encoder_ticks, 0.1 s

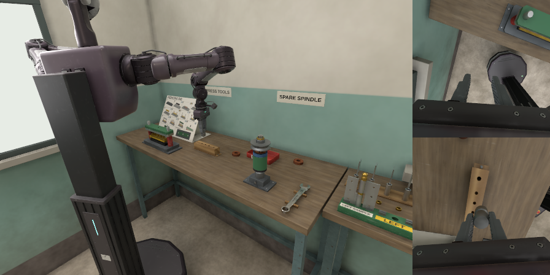R joints 97 66 -115 109 -71 -4 55, 417 -320 150, 0 0 -100, -97 23 0, 27. L joints 132 54 -127 113 -79 20 -52, 441 271 316, 0 0 -100, -27 -96 0, 38. Torso joints 871. Base. Camera -684 -657 561, 89 26 -37, 25 -97 -8
3147,2804,738,3293,1239,2006,2673,27,3547,2666,604,3339,1145,2281,1455,38,871,0,0,2048

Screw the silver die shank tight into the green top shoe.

3166,2743,742,3304,1226,2023,2637,0,3549,2668,604,3342,1145,2281,1456,38,871,0,0,2048
